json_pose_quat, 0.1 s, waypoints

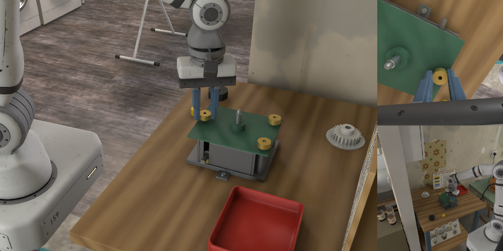R 437 168 947, 0 0 -100, -90 -44 0, 23. Base. Camera 641 -534 1412, -27 78 -56, 95 33 0
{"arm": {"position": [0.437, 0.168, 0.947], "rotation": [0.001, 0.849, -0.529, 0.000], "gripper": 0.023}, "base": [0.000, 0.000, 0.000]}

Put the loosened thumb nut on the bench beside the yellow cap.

{"arm": {"position": [0.437, 0.168, 0.948], "rotation": [0.001, 0.955, -0.295, 0.000], "gripper": 0.000}}
